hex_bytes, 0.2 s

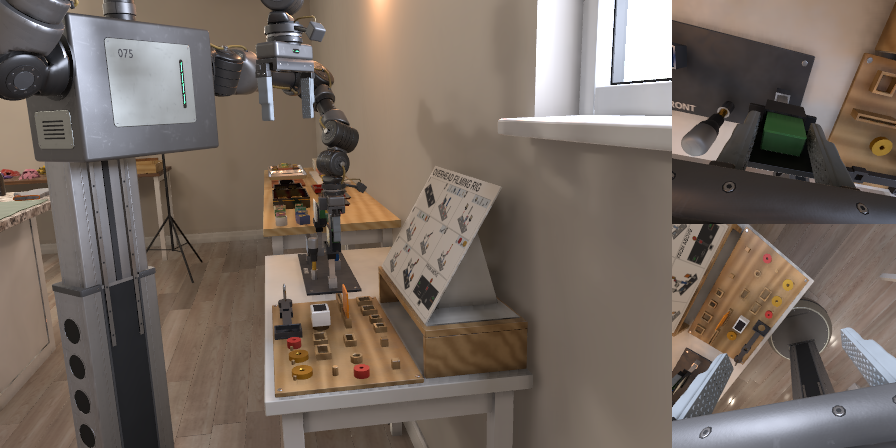R -87 3 1048, 0 100 0, -54 0 -84, 110. L -17 358 1587, -1 100 0, 12 0 -99, 48. Base. Camera 512, -1 20 98, 100 4 0

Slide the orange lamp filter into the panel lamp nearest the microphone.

8008008008008008000007FE7FF79B800800800900800800800
